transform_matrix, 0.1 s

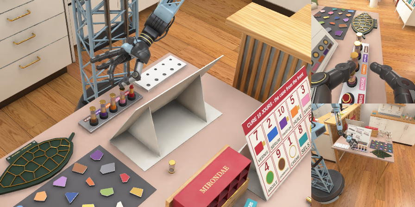R 447 -380 969, 10 -86 -51, -99 -14 3, 28, tips 0 -27 176, 30 124 157, 0 25 178, -30 123 159. Base. Camera 1425 -1145 1982, -52 52 -68, 69 72 2
matrix: 0.095 -0.990 0.103 0.447 -0.498 -0.136 -0.856 -0.380 0.862 0.030 -0.506 0.969; gripper: 0.028; thumb: 0.000 -0.027 0.176; index: 0.030 0.124 0.157; middle: 0.000 0.025 0.178; ring: -0.030 0.123 0.159
base: 0.000 0.000 0.000

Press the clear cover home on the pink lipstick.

matrix: 0.095 -0.990 0.102 0.446 -0.497 -0.136 -0.857 -0.380 0.863 0.030 -0.505 0.957; thumb: 0.000 -0.026 0.175; ring: -0.030 0.125 0.157
